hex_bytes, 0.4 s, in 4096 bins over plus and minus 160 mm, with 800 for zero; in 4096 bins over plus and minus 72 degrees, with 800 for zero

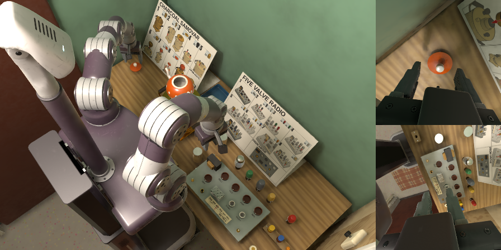R 56 1084 502, 0 100 -1, 85 1 52, 30. L -299 1421 1127, 0 100 1, 99 0 -11, 66. Base. Camera 1483, -1 88 47, 100 2 0

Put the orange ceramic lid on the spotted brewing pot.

7F9803803800800800AD97F280C8117F3803800A21800800800
